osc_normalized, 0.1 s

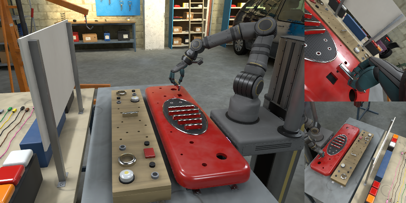R 311 -249 979, 0 0 -100, 100 2 0, 9, tips 13 28 104, 17 50 105, 3 50 105. Base. Camera 623 846 1374, -15 -90 -41, -99 16 0

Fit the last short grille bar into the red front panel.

[0.022, 0.032, 0.006, 0.001, 0.000, -0.120, 1.00, 0.000, 0.000, 0.000, 0.000, 0.000, 0.000, 0.000, 0.000, 0.000, 0.000, 0.000, 0.000]
